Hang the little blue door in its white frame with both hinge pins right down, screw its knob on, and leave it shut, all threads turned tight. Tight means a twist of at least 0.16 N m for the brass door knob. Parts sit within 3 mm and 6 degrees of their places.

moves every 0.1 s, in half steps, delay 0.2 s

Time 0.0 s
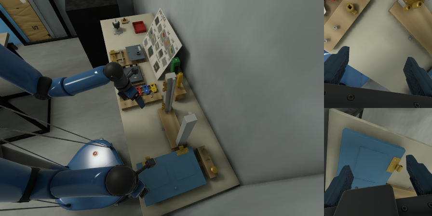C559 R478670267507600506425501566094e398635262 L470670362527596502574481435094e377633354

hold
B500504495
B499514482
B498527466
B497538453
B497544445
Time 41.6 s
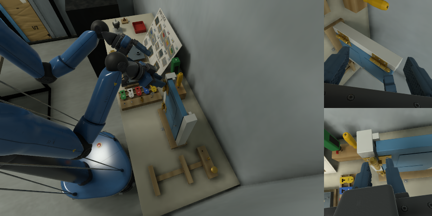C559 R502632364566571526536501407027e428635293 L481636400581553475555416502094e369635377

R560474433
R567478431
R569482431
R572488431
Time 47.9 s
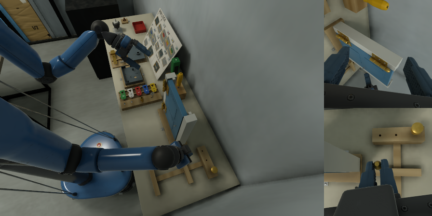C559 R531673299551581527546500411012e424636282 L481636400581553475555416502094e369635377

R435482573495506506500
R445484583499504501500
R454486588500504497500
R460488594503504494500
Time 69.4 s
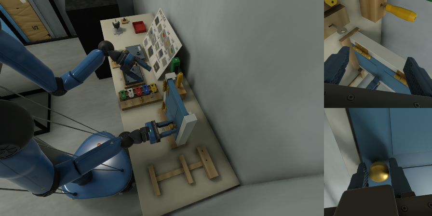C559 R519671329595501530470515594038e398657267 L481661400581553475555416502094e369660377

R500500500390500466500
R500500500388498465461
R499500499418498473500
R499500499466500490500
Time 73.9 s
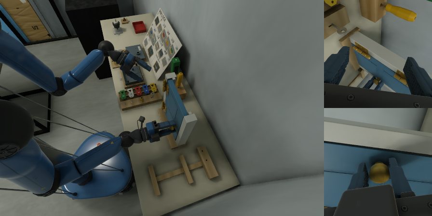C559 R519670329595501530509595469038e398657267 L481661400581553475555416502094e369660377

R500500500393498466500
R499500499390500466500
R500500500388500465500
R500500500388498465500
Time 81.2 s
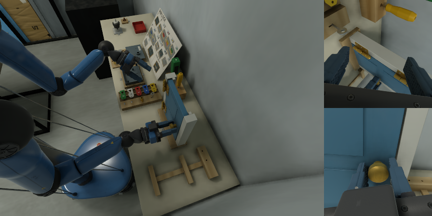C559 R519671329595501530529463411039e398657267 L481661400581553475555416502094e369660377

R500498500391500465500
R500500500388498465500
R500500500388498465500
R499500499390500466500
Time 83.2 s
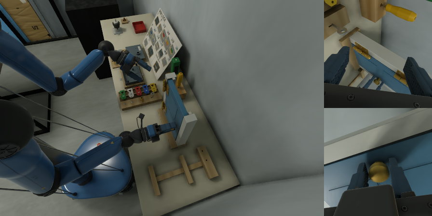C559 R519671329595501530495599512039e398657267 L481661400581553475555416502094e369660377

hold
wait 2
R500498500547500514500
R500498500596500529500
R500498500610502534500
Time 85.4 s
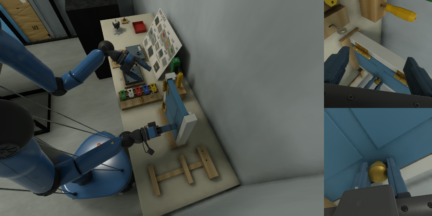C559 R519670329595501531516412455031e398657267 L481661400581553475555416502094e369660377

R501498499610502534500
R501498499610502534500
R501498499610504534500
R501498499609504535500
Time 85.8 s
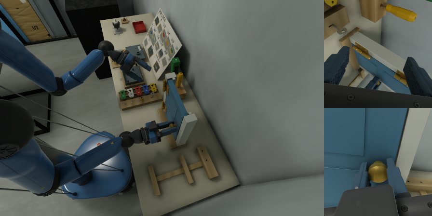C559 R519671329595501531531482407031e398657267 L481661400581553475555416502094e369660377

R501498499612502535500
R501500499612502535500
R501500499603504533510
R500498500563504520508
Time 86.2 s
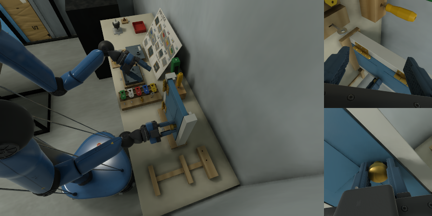C559 R519670329595501531523565428031e398657267 L481661400581553475555416502094e369660377

R500498500520502508500
hold
R501500499500500500500
hold
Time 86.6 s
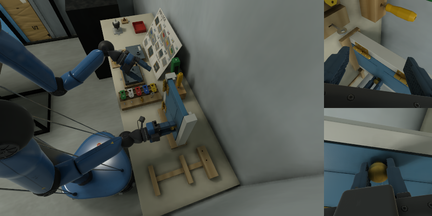C559 R519670329595501530509594468031e398657267 L481661400581553475555416502094e369660377

R499502499493500499500
R499500501456500486500
R500500500415500474500
R500500500397500467500
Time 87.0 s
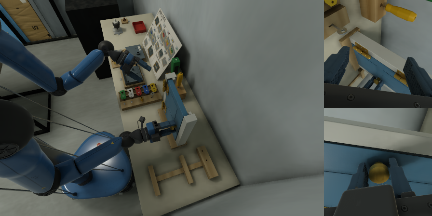C559 R519670329595501530510594466039e398657267 L481661400581553475555416502094e369660377

R500500500394498467500
R500500500394498467500
R499500499395498466500
R499500499395500466500
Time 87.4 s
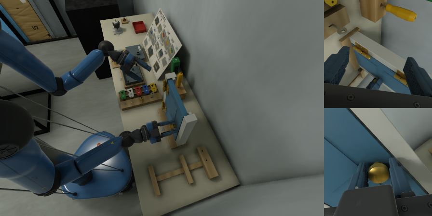C559 R519670329595501530527543414039e398657267 L481661400581553475555416502094e369660377

R500500500394500467500
R500500500394498467500
R500498500395498466500
R500498500395500466500
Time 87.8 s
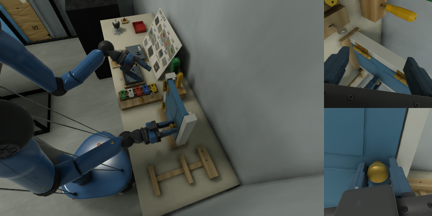C559 R519671329595501530528461412039e398657267 L481661400581553475555416502094e369660377

R500500500394500467500
R500500500394498467500
R500500500394498467500
R500500500395500466500
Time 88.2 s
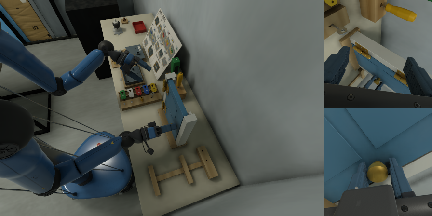C559 R519670329595501530511405471039e398657267 L481661400581553475555416502094e369660377

R500498500395498466500
R500498500394498467500
R500498500403500470461
R500500500440500480500
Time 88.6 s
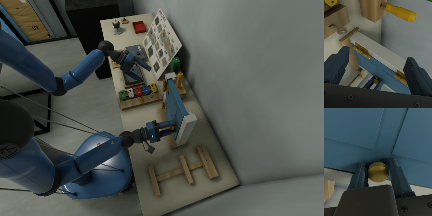C559 R519670329595501530486414549039e398657267 L481661400581553475555416502094e369660377

hold
hold
R499500499500500500500
hold
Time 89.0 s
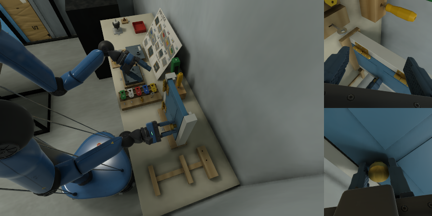C559 R519670329595501530475449582031e398657267 L481661400581553475555416502094e369660377

hold
hold
R500498500544500514500
R500498500590500529500
R500498500603502533500
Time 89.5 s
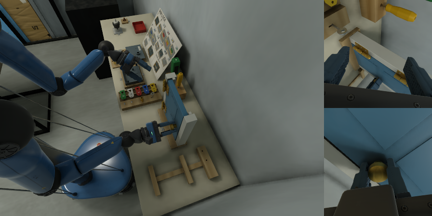C559 R519670329595501530475449582031e398657267 L481661400581553475555416502094e369660377

R500498500603502533500
R500498500606502533500
R500498500606502533500
R500498500605502531500
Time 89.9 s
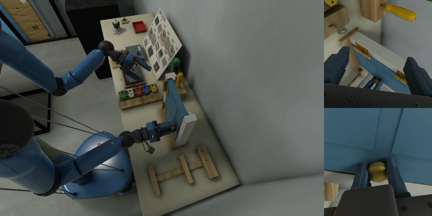C559 R519671329595502530494403525031e398657267 L481661400581553475555416502094e369660377

R500498500605502531500
R500496500606502533500
R501496499606502533500
R503496500605502531500
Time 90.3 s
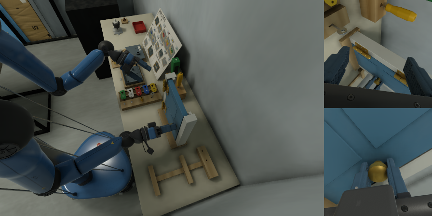C559 R519671329595501530518417447031e398657267 L481661400581553475555416502094e369660377

R501496499603502533500
R501496499605504534500
R501496499606504533500
R500498500606502533500
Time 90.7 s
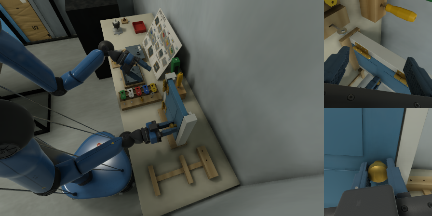C559 R519671329595502531531486406031e398657267 L481661400581553475555416502094e369660377

R500500500599502531500
R500500500565502522500
hold
R500500500507500501500
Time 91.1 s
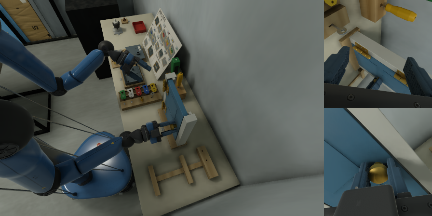C559 R519670329595501531523562425031e398657267 L481661400581553475555416502094e369660377

hold
hold
hold
R501500501
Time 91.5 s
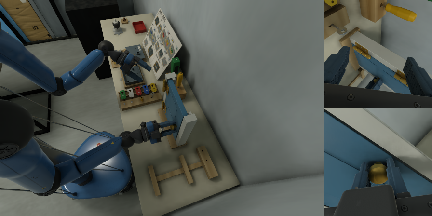C559 R519670329595501530521570431030e398657267 L481661400581553475555416502094e369660377

R503500503501500501514
hold
L501500501
hold
R500500500
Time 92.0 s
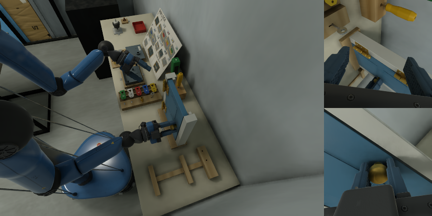C559 R520670329595501530521570431036e398657267 L481661399581553475555416502094e369660377

R490500496499500499500
R476498491491500498540
R461498486483500495540
R448498482477500492535
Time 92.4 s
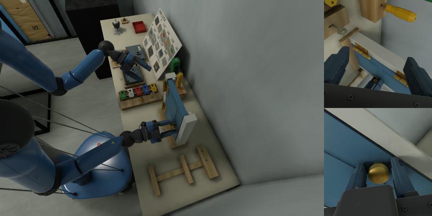C559 R519671329595501530521570431044e398657267 L481661400581553475555416502094e369660377

R440498483476500491500
R440498483476500491500
R454500485480500492500
R471498490486500495500
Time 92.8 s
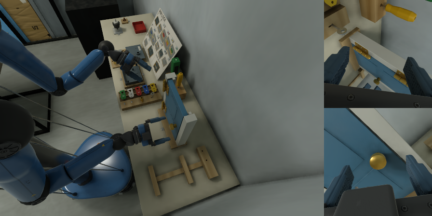C559 R508670326595501530524557421094e391653259 L481661400581553475555416502094e369660377

R487500496
R497500500
hold
hold
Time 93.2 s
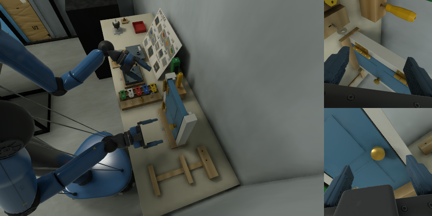C559 R501670323595501530526547415094e389650252 L481661400581553475555416502094e369660377

hold
hold
hold
hold
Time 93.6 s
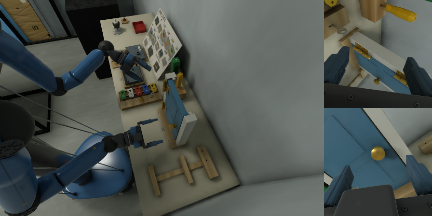C559 R501670323595501530526547416094e389650252 L481661400581553475555416502094e369660377

hold
hold
hold
hold
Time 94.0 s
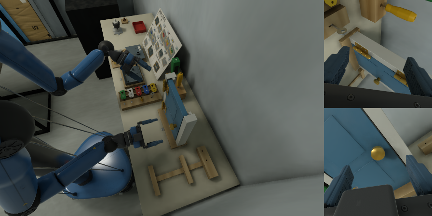C559 R501670323595501530526547416094e389650252 L481661400581553475555416502094e369660377

done
